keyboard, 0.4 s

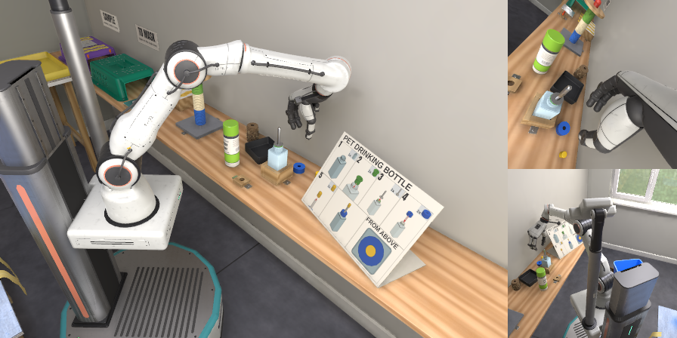R 172 642 1085, 9 99 7, -45 -2 89, 56, tips 21 28 176, 34 105 178, 9 105 177, -14 57 94, -30 55 84. Base. Camera 838, 0 60 80, 100 0 0

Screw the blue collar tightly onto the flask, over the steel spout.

> f83 w8 i1 q1 l4
